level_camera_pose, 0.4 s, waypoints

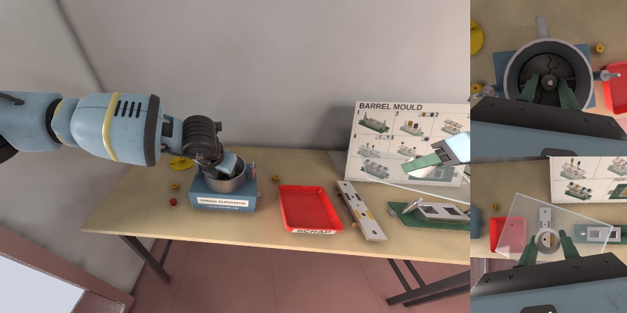R 431 246 273, -5 88 47, 99 -2 14, 41. L -34 356 365, 19 88 43, 91 0 -41, 40. Base. Head 2 39. Camera 467, 0 63 78, 100 0 0
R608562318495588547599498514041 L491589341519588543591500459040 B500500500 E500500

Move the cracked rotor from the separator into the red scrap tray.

R607561318494588547599498515032 L491589341518589542592500460000
